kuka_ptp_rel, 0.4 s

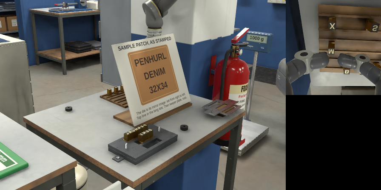R joints 50 56 6 73 -23 61 -111, 524 -489 54, 0 0 -100, 62 78 0, 12, tips 0 -19 158, 30 124 157, 0 17 160, -30 124 157. Torso joints 792. Base. Camera 418 760 446, 11 -93 -35, -99 -12 1

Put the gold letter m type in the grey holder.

PTP_REL {A1 0.24, A2 0.44, A3 0.00, A4 0.00, A5 0.10, A6 -0.53, A7 -0.03}
GRIP(12.9)
